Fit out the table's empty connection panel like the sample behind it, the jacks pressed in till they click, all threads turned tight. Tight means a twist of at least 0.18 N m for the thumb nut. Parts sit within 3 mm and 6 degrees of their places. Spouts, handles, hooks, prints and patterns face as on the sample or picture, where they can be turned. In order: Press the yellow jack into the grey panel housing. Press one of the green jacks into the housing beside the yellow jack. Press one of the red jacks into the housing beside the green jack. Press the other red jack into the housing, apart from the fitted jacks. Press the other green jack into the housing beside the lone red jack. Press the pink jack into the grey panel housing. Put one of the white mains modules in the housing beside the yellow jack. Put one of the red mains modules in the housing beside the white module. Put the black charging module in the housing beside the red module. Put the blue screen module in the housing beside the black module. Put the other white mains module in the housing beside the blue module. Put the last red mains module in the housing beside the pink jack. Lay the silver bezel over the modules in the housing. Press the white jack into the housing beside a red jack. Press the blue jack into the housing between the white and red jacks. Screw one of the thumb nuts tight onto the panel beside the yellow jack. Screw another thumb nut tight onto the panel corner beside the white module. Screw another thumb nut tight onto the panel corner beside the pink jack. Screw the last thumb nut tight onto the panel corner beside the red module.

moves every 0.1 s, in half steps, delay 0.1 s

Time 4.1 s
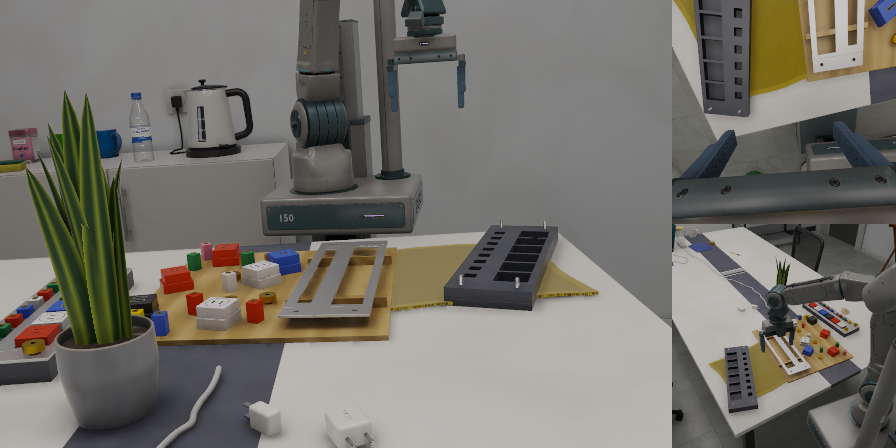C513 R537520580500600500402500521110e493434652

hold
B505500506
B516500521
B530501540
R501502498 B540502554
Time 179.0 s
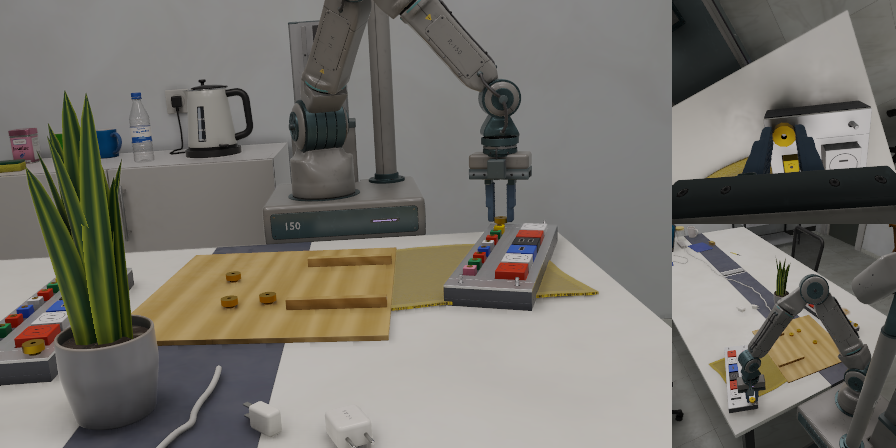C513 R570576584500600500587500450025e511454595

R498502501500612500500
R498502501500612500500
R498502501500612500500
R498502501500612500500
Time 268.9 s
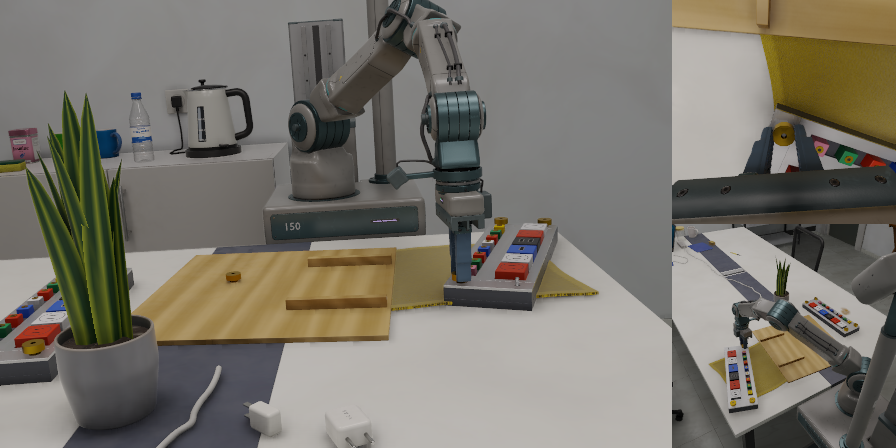C513 R536576501500600500504500600024e533482581

R498500501500580500500
R499500502500540500500
hold
hold
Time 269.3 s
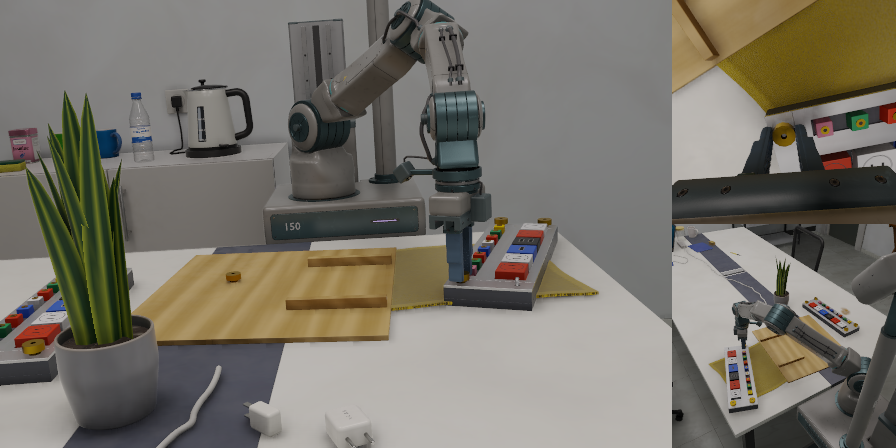C513 R536576501500600500551500586025e536484582

R500500500501552502500
R500500500501598502500
R500500500500622500500
R500500500498616501500
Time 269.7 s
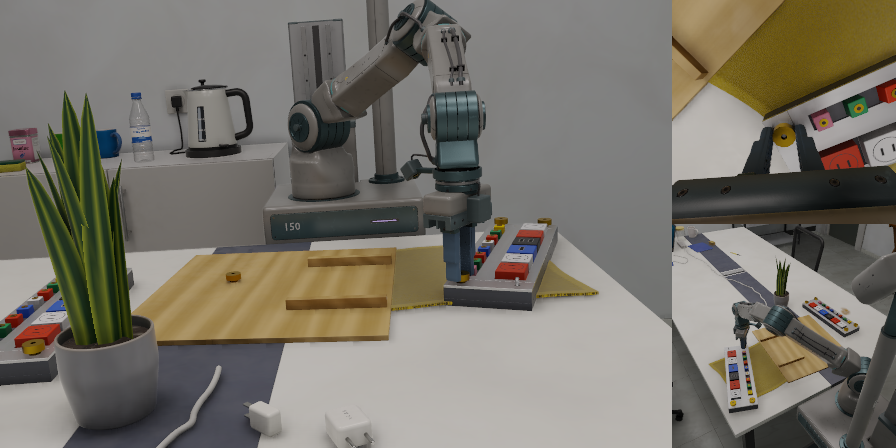C513 R536576501499600500575500566025e538485583

R498500501498582501500
R500500500500540500500
hold
R500500500500510500500
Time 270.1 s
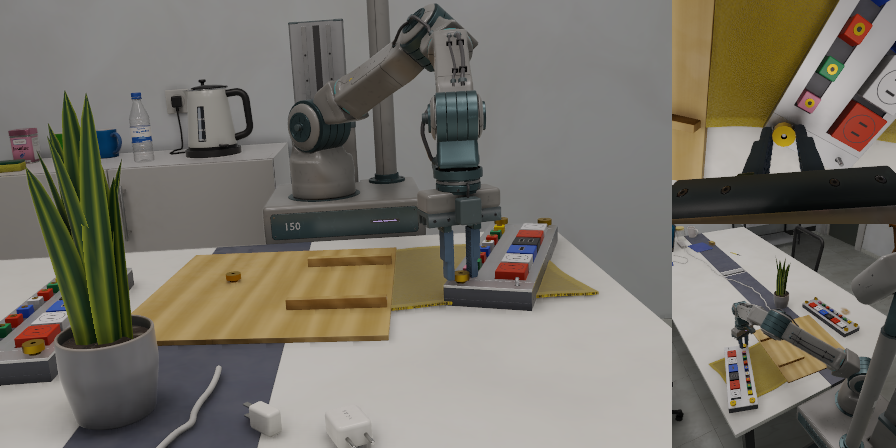C513 R536576501499600500598501521025e541487584

hold
hold
R500500500500506500510
R500500500500506500509
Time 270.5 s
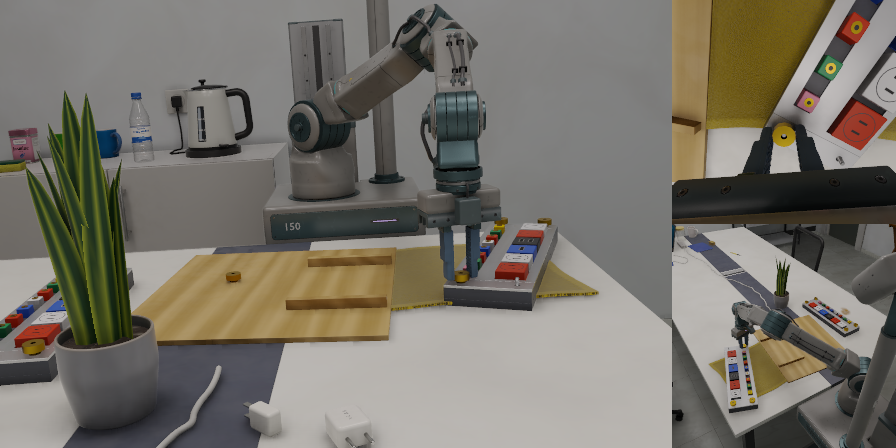C513 R536576501499600500598501519025e541488584

hold
hold
hold
hold
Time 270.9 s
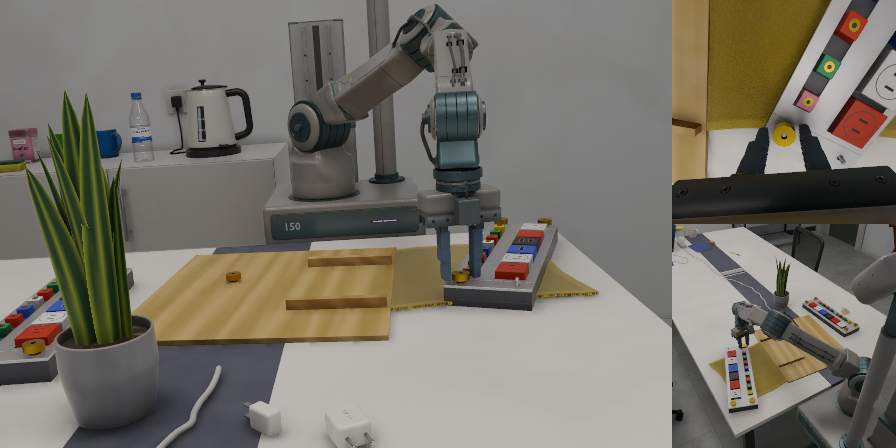C513 R536576501499600500599501517034e541488584

R496476501500476500500
R487454506500450500506e488466510
R456446519500426500500e474444518
R424460534500410500500e460430520
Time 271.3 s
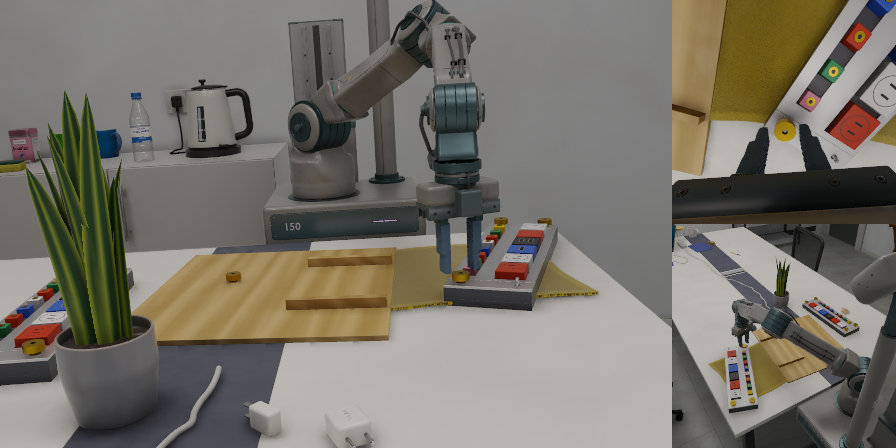C513 R535571501499600500595501533036e540485585

R400478543500402500500
R393488547500400500500
R392498550500400500500
R391500548500400500500
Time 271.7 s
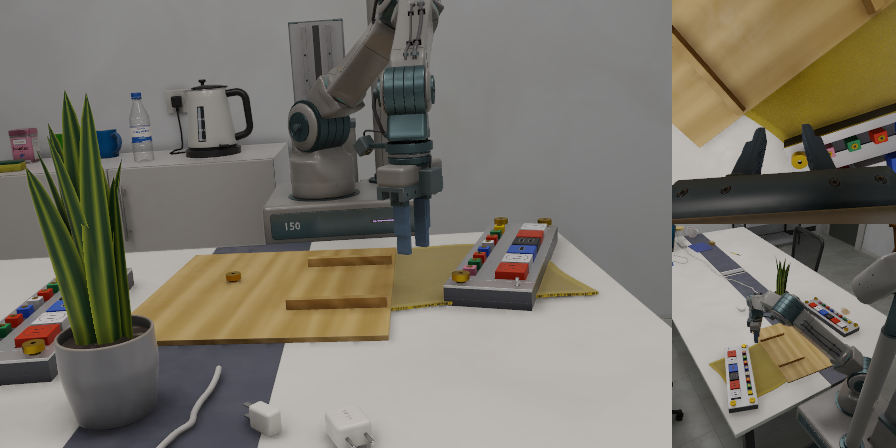C513 R517566509500600499555501583040e530470588

R391500548502400501500
R391500548502398501500
R392498550500398500500
R392498550500400500500
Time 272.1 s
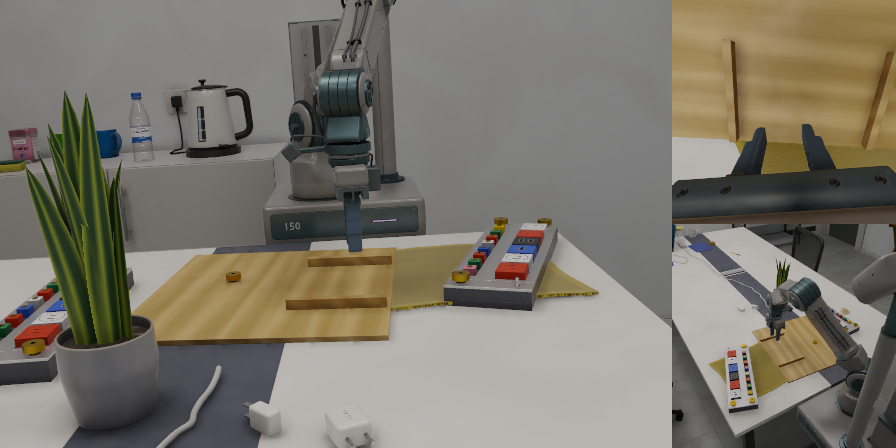C513 R495566519500600500488500599040e514459590

R391500548500400500500
R393504547501400502500
R391508548501400502500
R395514547500400500500e427488508
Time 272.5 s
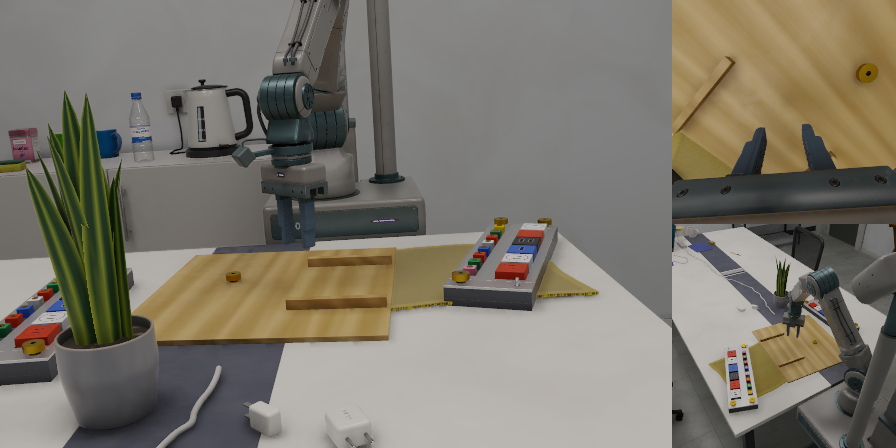C513 R473566529500600500426500568040e496452593

R400520543500404500500
R410524540500410500500
R430524532501428502500
R450520523501450502500
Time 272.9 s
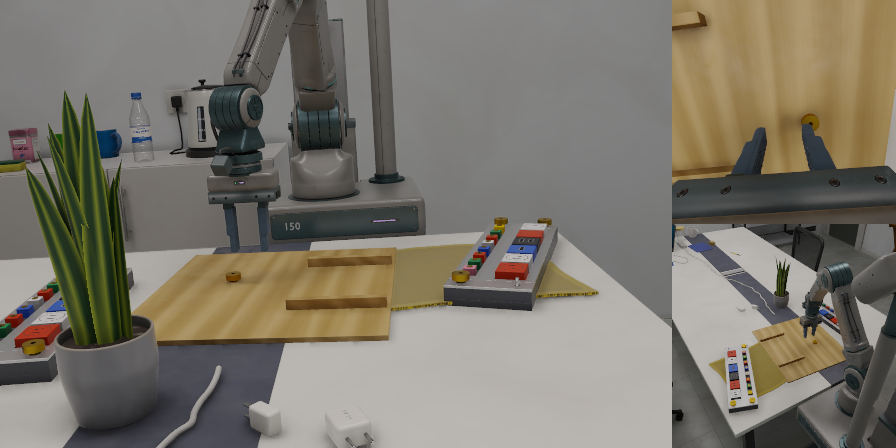C513 R453570538500600500400500507040e481450594

R476510511501474502500
R491504505500490500500
R500500500
R500500500
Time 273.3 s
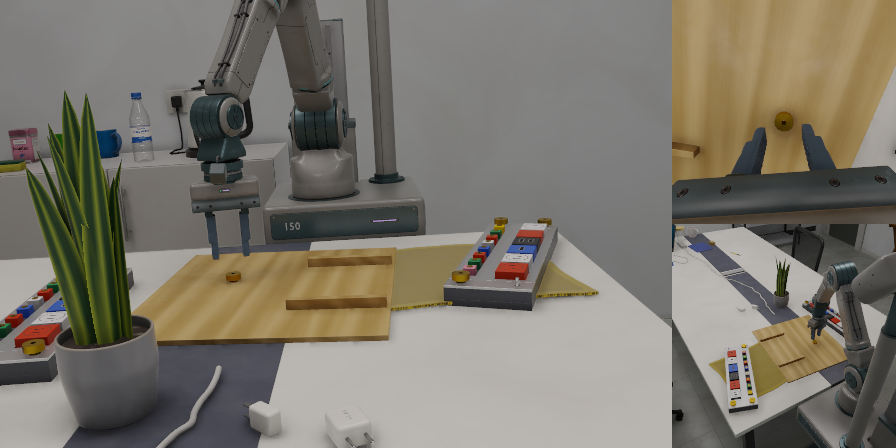C513 R446573541500600500401500483040e476450594

R500502500
R500518500
R500534500
R500538500
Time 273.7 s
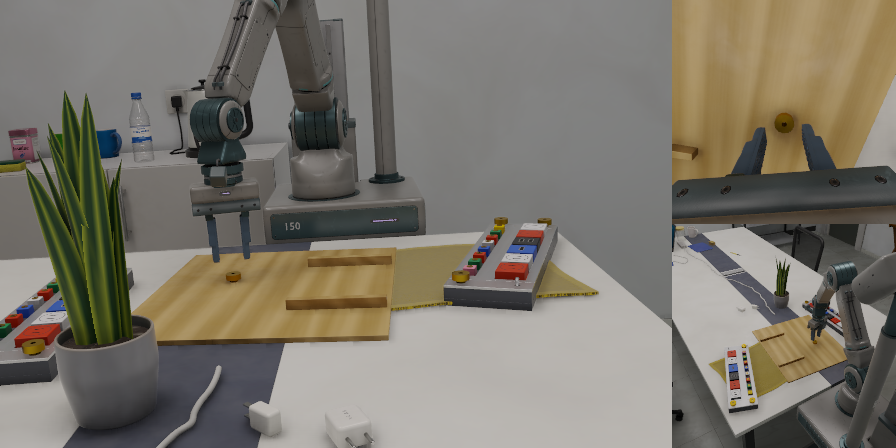C513 R446575541500600500401500483040e475451594

R500532500
R500524500
R500518500
hold
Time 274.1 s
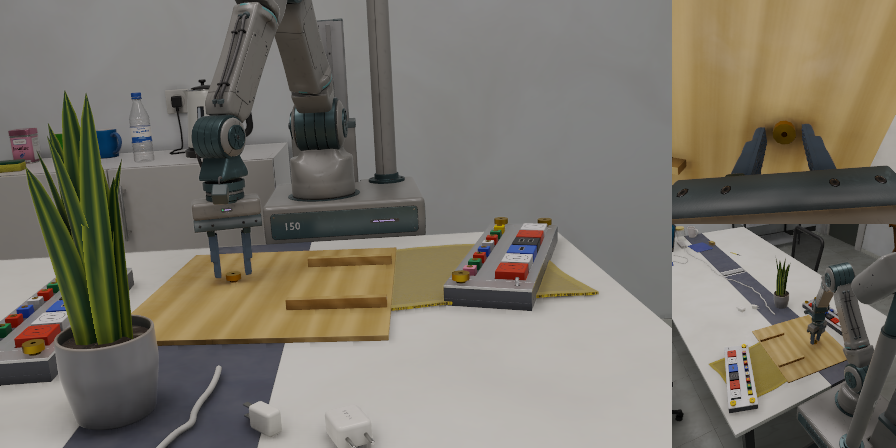C513 R446581541500600500401500483040e474454590

R500502500
hold
R500500500500500500460
hold
hold
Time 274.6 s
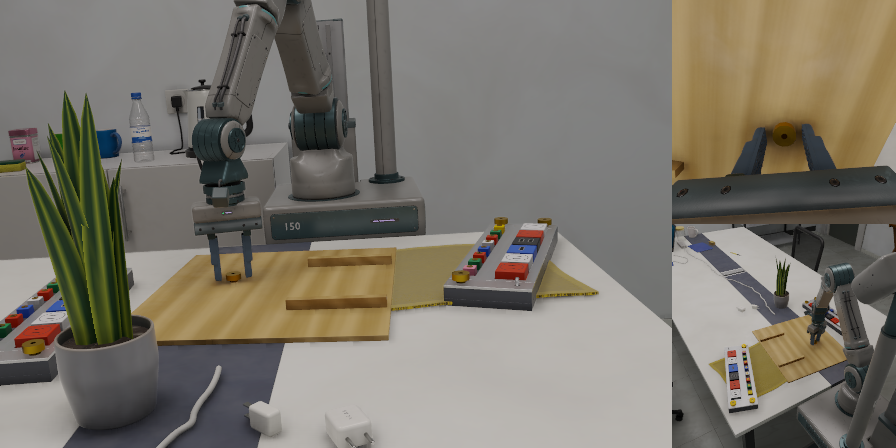C513 R446582541500600500401500483038e474455589

hold
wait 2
R500462500
R506428498500496500500
R535420486500478500500
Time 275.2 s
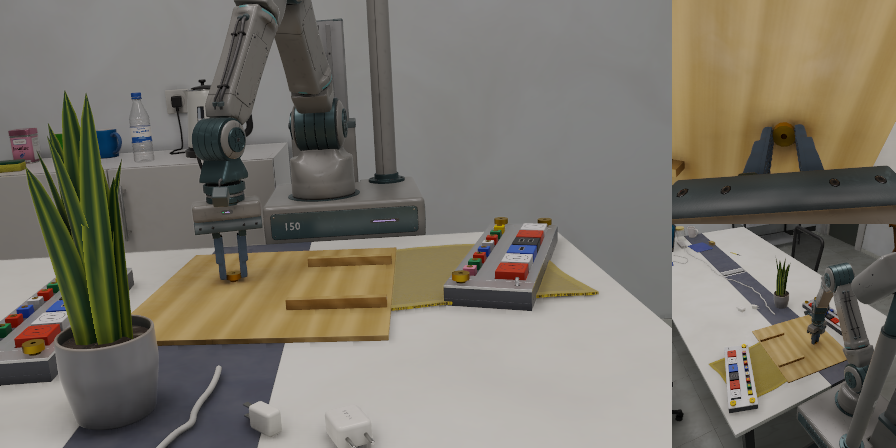C513 R446580541500600500401500483024e474454590

R568442470502456499500
R594468456502432501500
R603486454500416500500
R606498455500408500500
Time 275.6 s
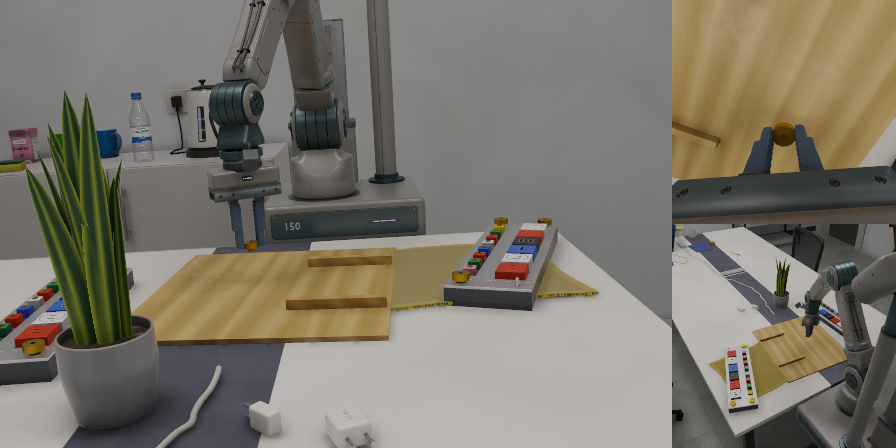C513 R458567536500600500410500457024e479449596

R605500453500408500500
R605500453500408500500
R605500453499408498500
R605500453499408498500
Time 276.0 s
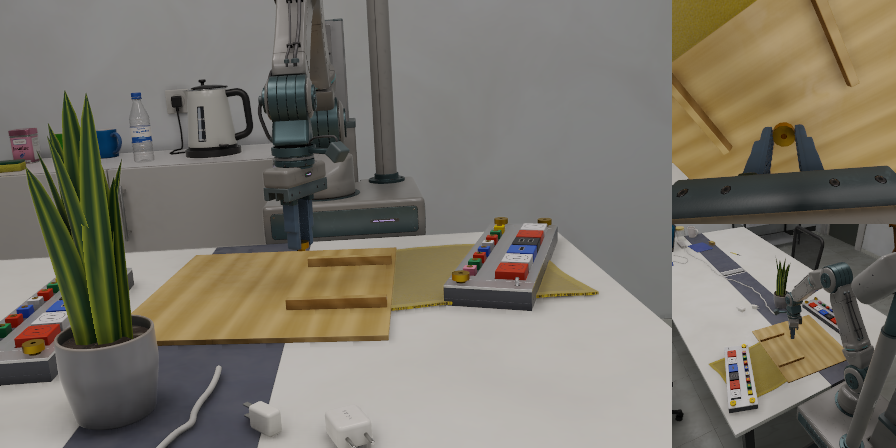C513 R479567526499600501455500411024e483451593

R606500455499408498500e524526468
R607500453500408500500
R605500453500408500500
R605500453500408500500
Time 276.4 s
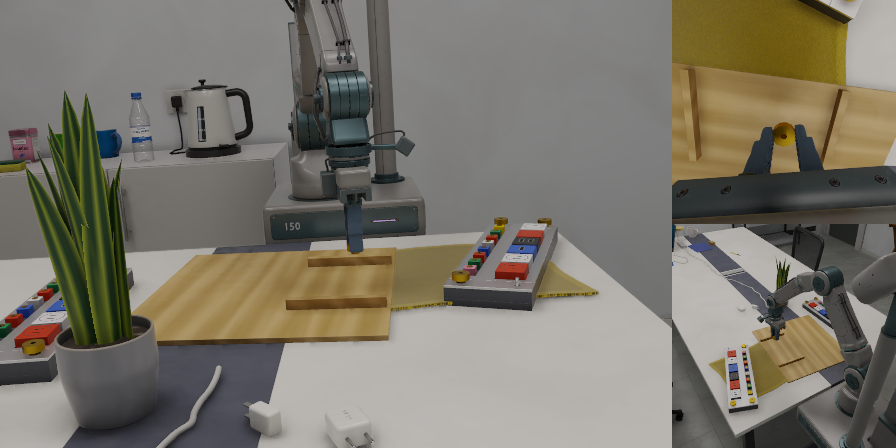C513 R501567517500600501518501402024e488456586

R605500453499408498500
R605500453499408498500
R605502453499408498500
R605504453498408499500
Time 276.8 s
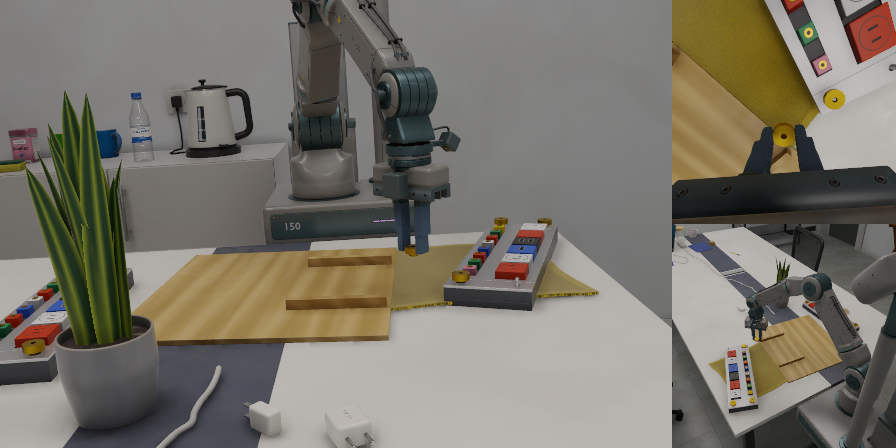C513 R522567507499600501575501433024e493466578

R604506456498408499500
R598508457500410500500
R590510460500418500500
R572510467500436500500
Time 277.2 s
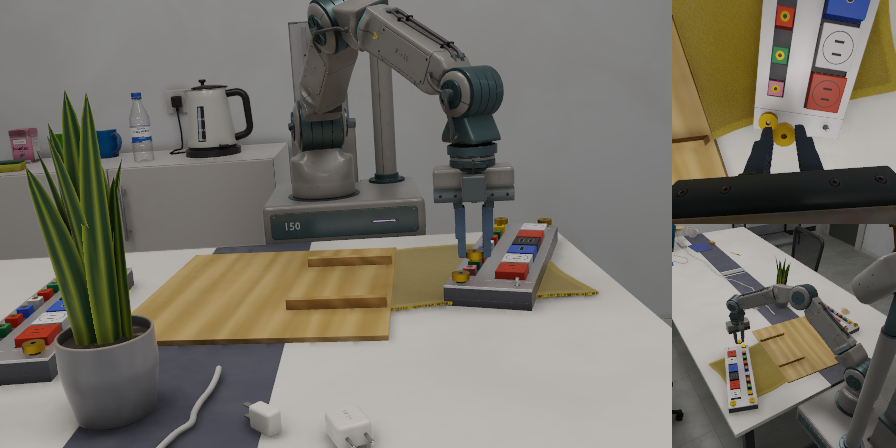C513 R544568498499600500600501492024e501480569

R550506477498454499500
R526502488499476498500
hold
R501500502500500500500
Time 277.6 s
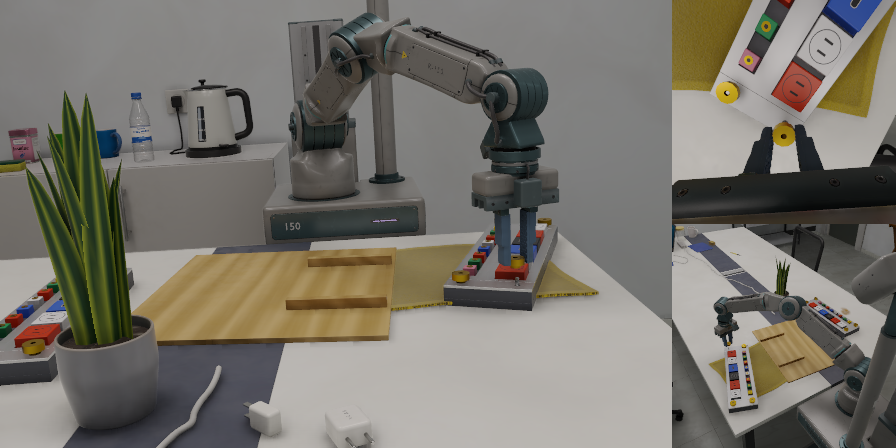C513 R555570493499600500596500527024e508491565

hold
hold
R500508500500500500500
R500516500
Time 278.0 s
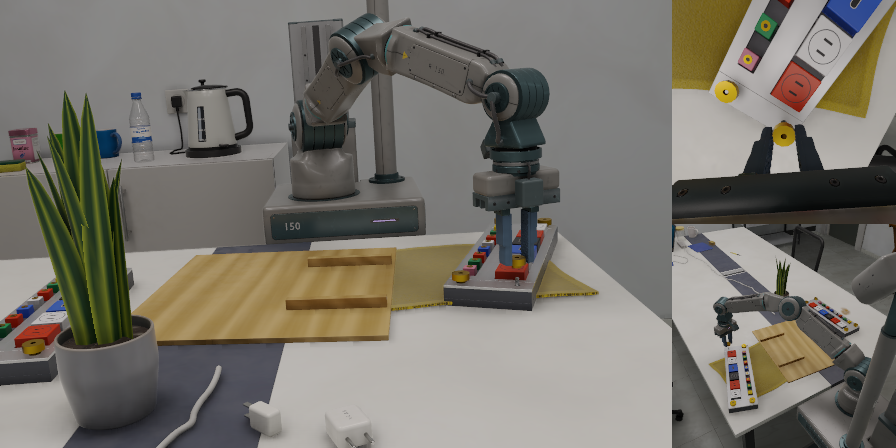C513 R555570493499600500596501527024e508491565

R500518500
R500514500
R500510500
R500510500
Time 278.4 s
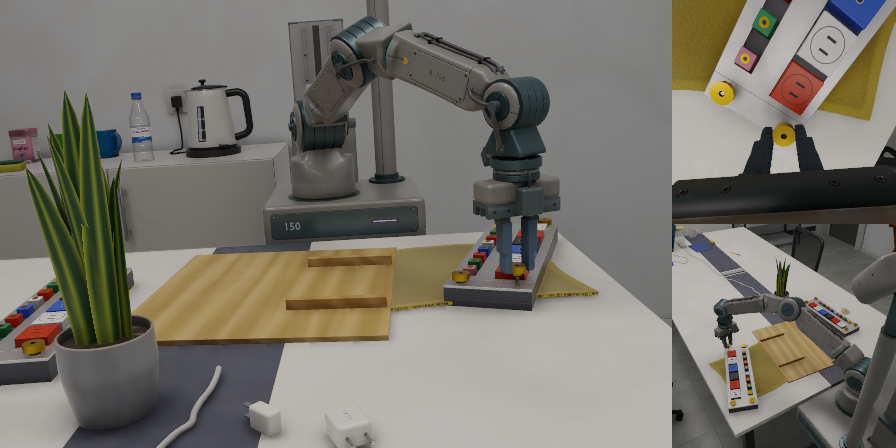C513 R555573493499600500596501527024e508492564

R500508500
R500508500
R500508500
R498508501
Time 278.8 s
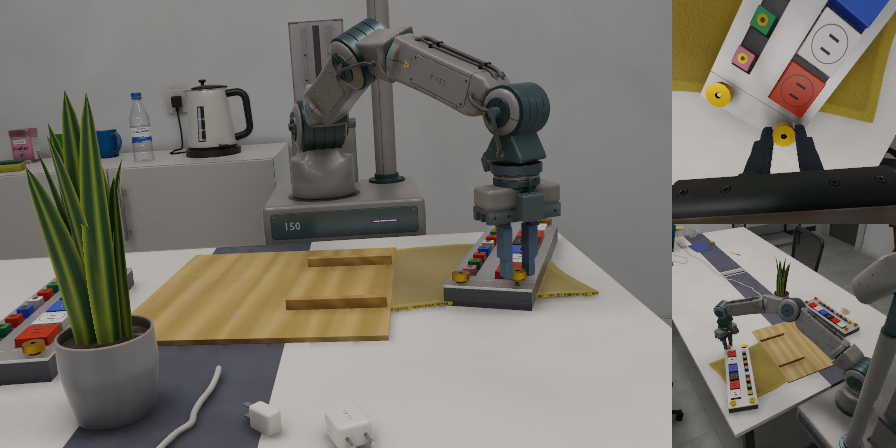C513 R555575493499600500596501527024e508493564

R501506502
hold
hold
R501502502500546500500
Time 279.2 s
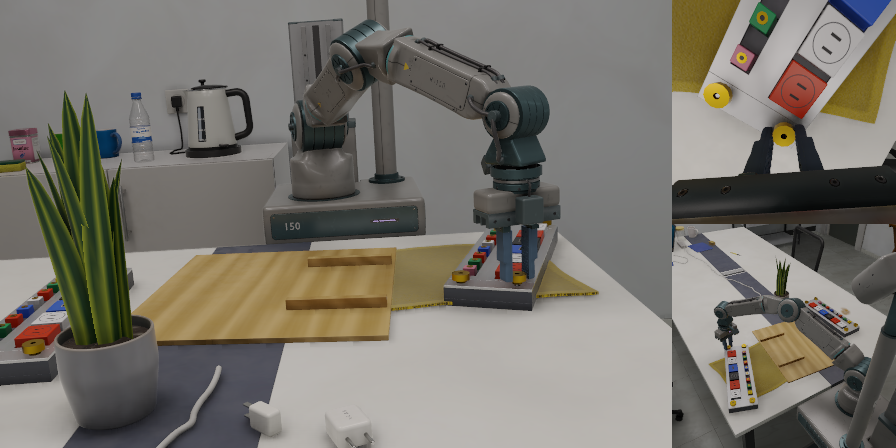C513 R555576493500600500596500527024e508493564

R498500501500592500500
R498500501500616500500
R498500501500616500500
R498500501500616500500
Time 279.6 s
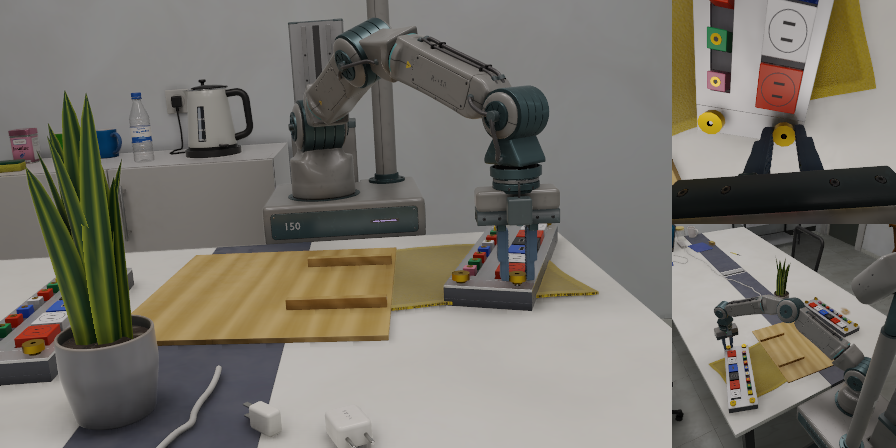C513 R555576493500600500597500477024e510492565

R498500501500618500500
R499500502500618500500
R499500502500618500500
R499500502500618500500
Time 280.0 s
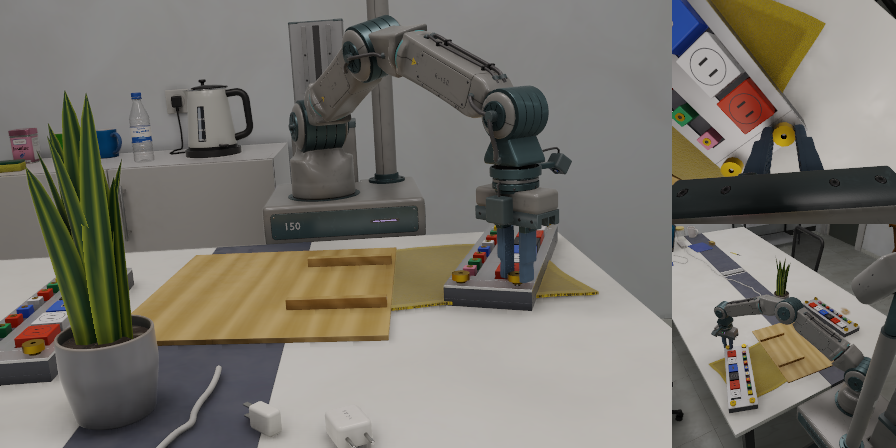C513 R555576493500600500549500413024e514491566

R499500502500618500500
R499500502500618500500
R499500502500618500500
R499500502500618500500
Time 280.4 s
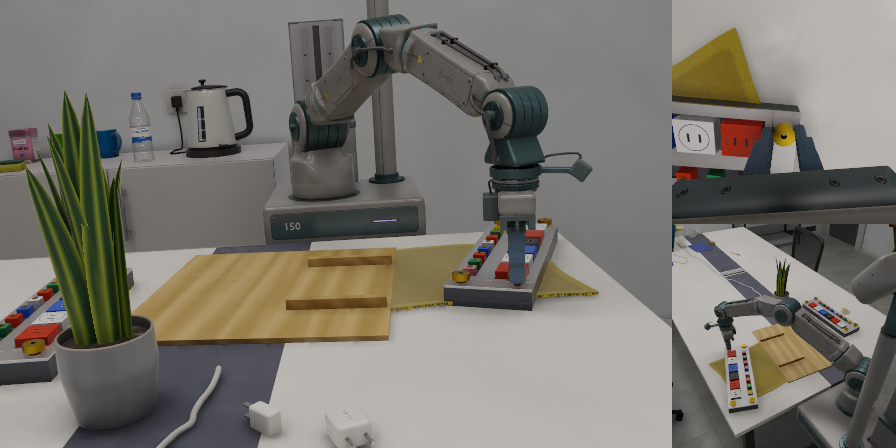C513 R555576493500600500469500405024e518490568

R499500502500616500500
R499500502500616500500
R499500502500618500500
R499500502500618500500e528502511
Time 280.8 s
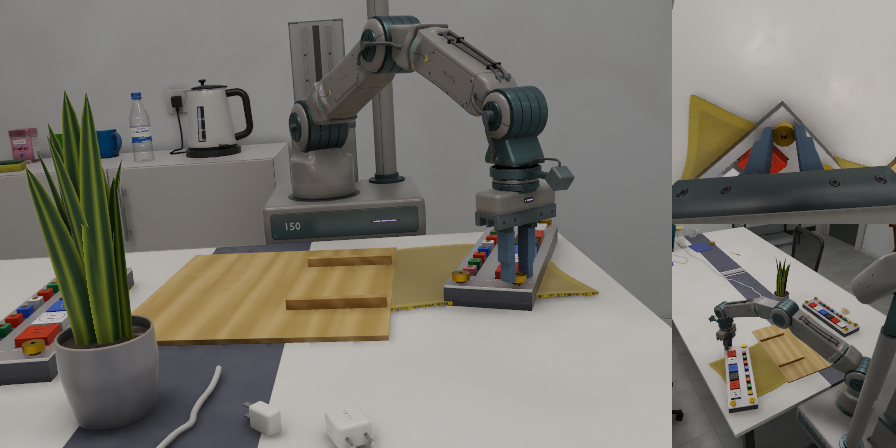C513 R555576493500600500409500458024e522489570

R499500502500618500500
R499500502500618500500
R499500502500618500500
R501500502500618500500
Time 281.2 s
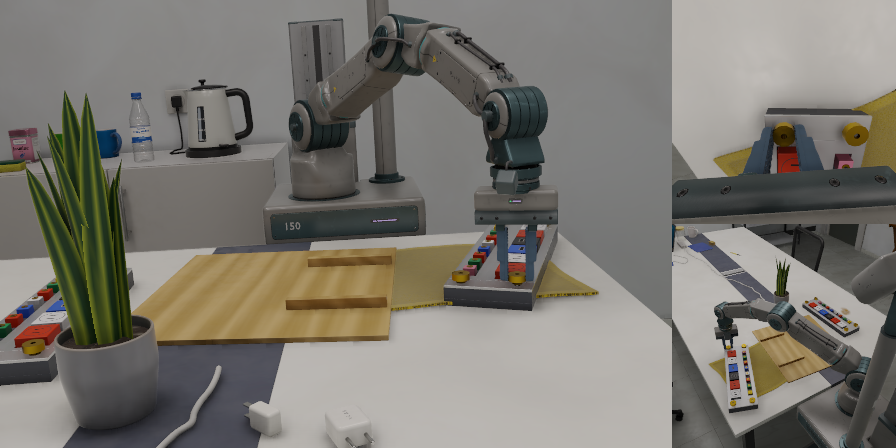C513 R555576493500600500408500539024e527490572

R501500502500618500500
R501500502500616500500
R499500502500616500500
R498500501500618500500
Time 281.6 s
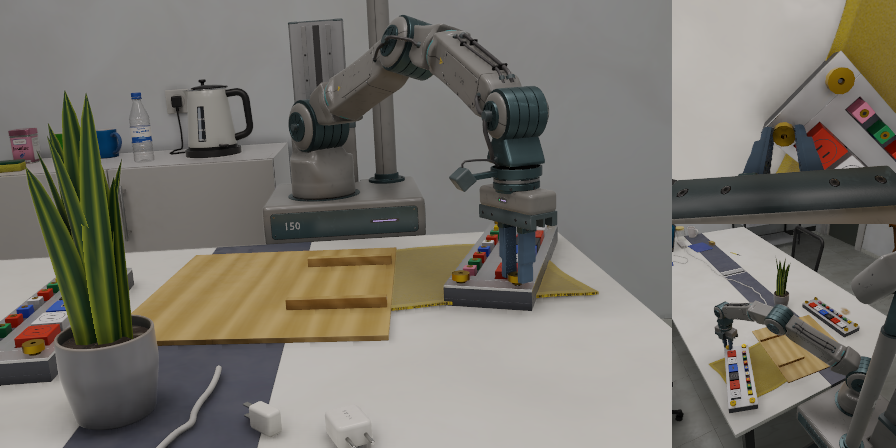C513 R555576493499600500466500594024e531492574

R498500501500618500500
R498500501500618500500
R500500500500618500500
R500500500500618500500
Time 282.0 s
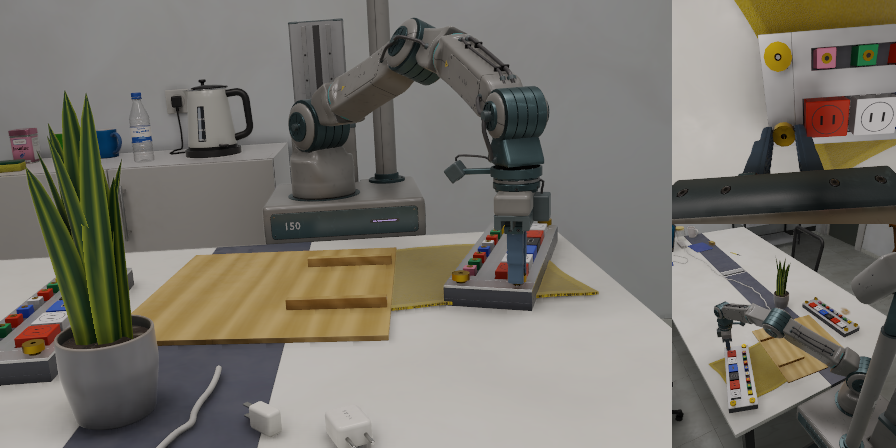C513 R555575493500600500546500589024e534494575

R500500500498610501510
R500500500498572501500
hold
R498500501500504500500
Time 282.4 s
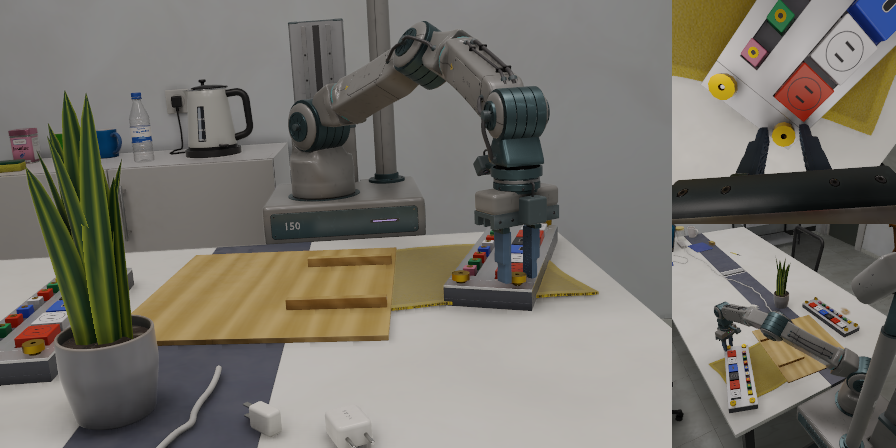C513 R555575493499600500593501537034e537495577

R500500500500492500500
R501492502500454500500
R499486502500412500500e491486498
R498486501500388500500e487486498
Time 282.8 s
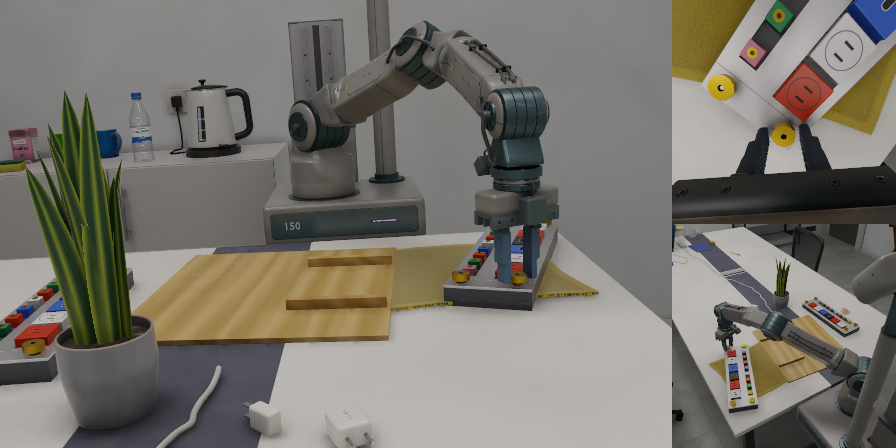C513 R555575493499600500589501546034e537495576

R498494501500382500500e486490494
R500500500500382500500
R500500500500382500500
R498498501500382500500
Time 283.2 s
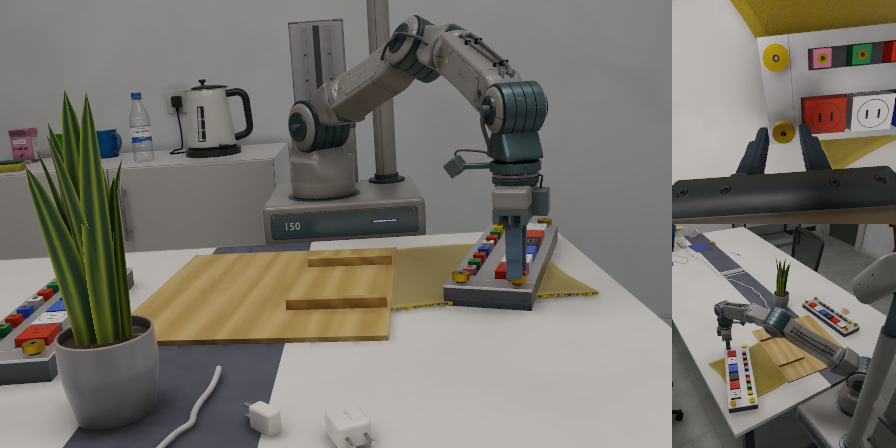C513 R555574493500600499529501596034e534492576

R498500501500382500500
R500500500500382500500
R500500500501382502500
R499498498500382500500
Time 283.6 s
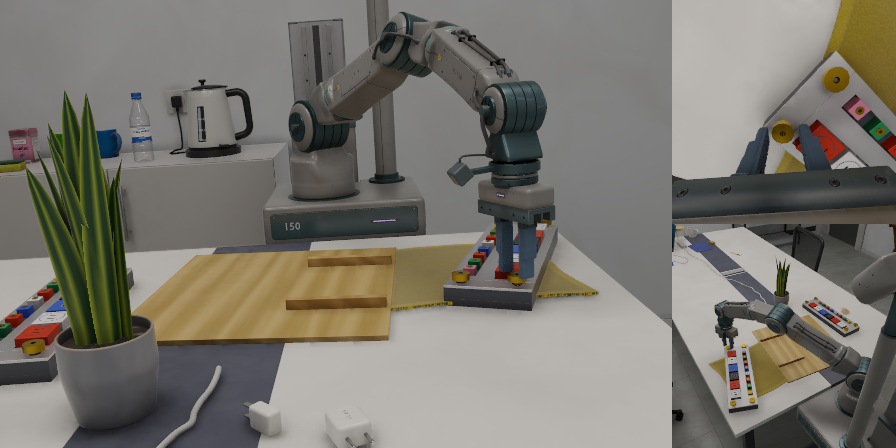C513 R555574493500600499449501586034e530490574

R500498500500384500500
R500500500500384500500
R501500502500382500500
R500500500500382500500
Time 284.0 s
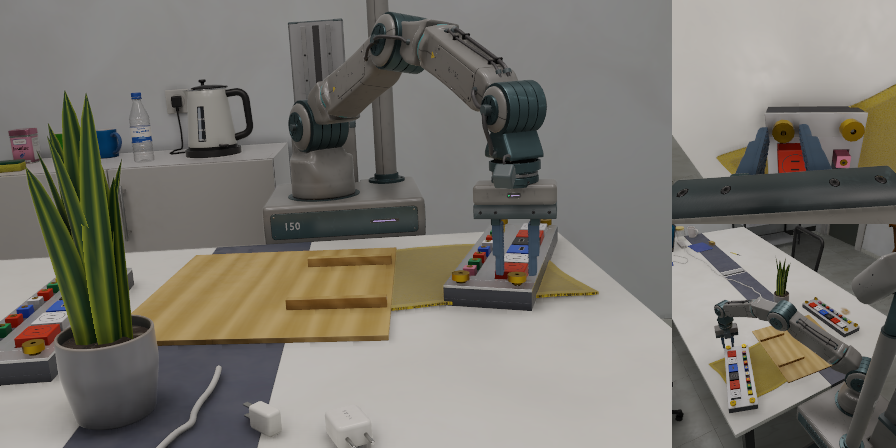C513 R555574493500600500402500521034e526489572

R500500500500382500500
R500500500501382502500
R500500500501384502500
R500500500500384500500
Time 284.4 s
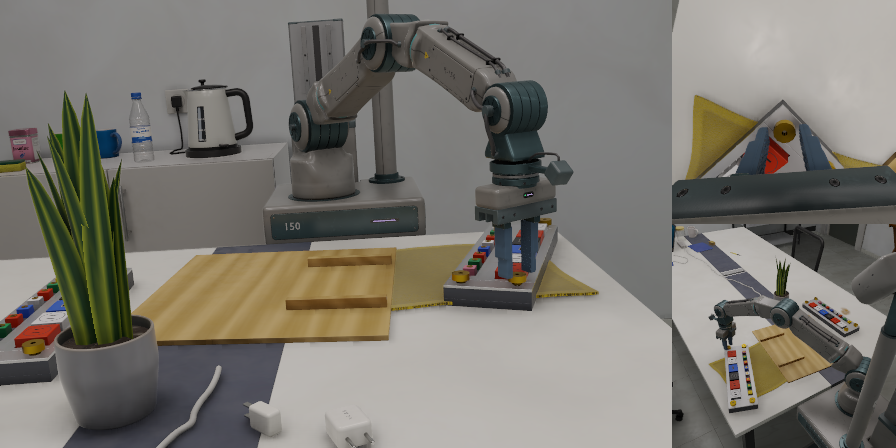C513 R555574493500600500419500442034e521489570

R500500500500382500500
R500500500500382500500
R500500500500382500500
R501500502500384500500
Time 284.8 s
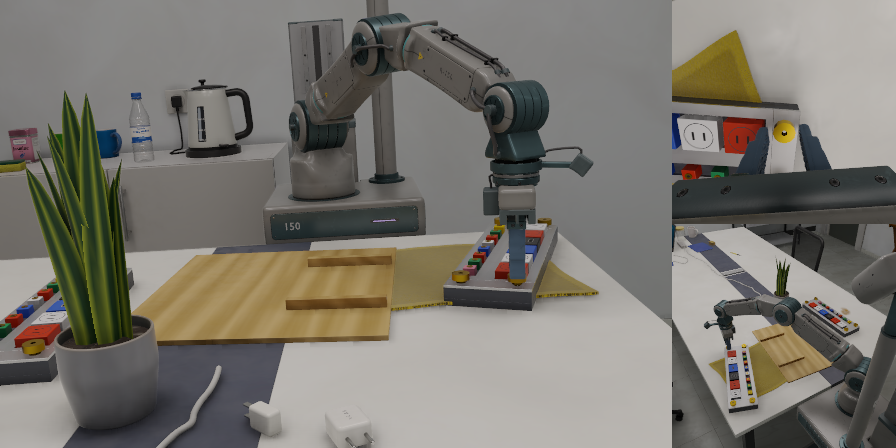C513 R555574493499600500488500401034e517489568

R499500502500384500500
R500500500500382500500
R498500499500382500500e488504493
R500500500500382500500
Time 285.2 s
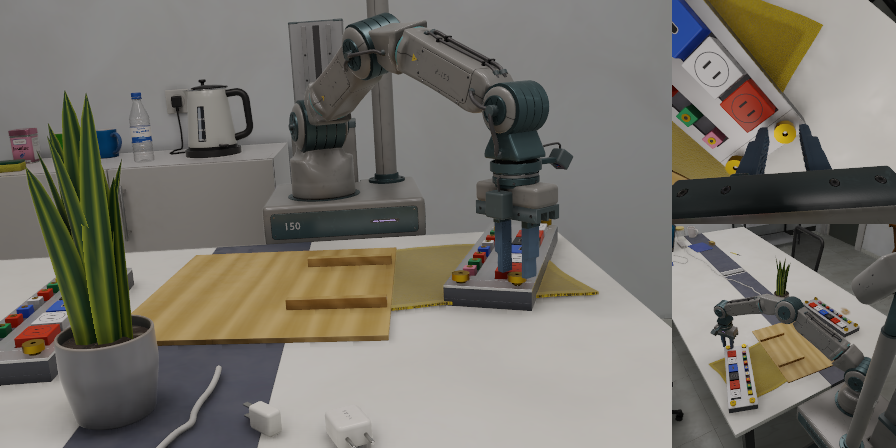C513 R555574493500600500564500424034e513490566

R501500502500382500500
R500506500500382500500
R498512501500390500466
R498510501500430500500
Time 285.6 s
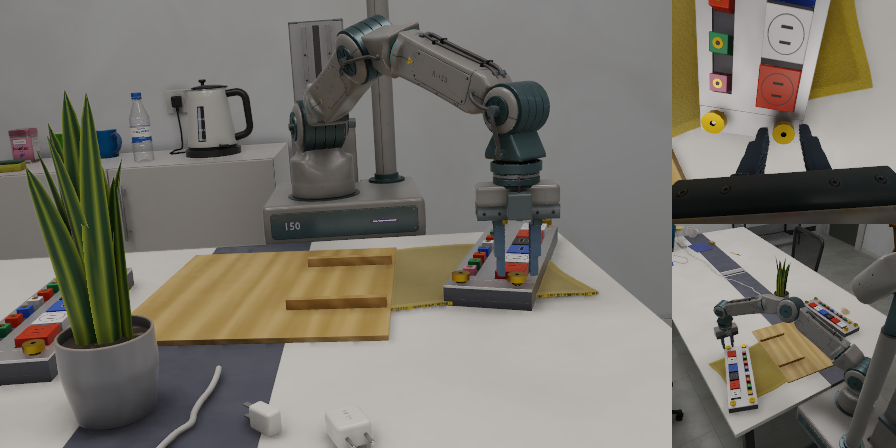C513 R555574493499600500600501496034e510491565

R500504500500472500500
hold
hold
hold
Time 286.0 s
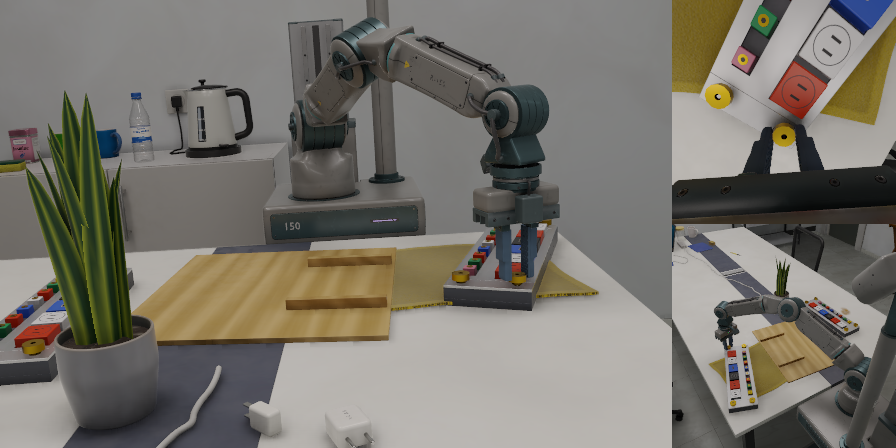C513 R555575493499600500596501528025e509492564

R500502500500546500500
R500504500500592500500
R500504500500618500500
R500504500500620500500
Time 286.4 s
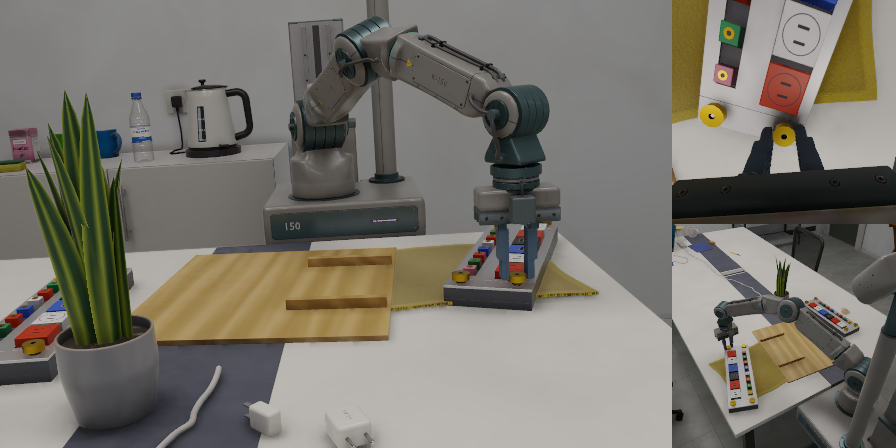C513 R555575493499600500599501489025e510492565

R500504500500620500500
R500504500500620500500
R500504500500620500500
R498504501500620500500
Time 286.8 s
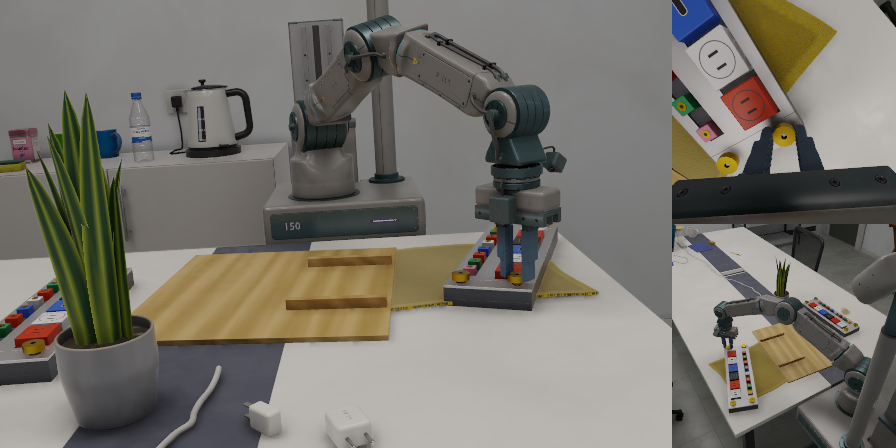C513 R555575493499600500559501419025e514491566

R498504501500620500500
R498504501500622500500
R498504501500622500500
R498504501500620500500
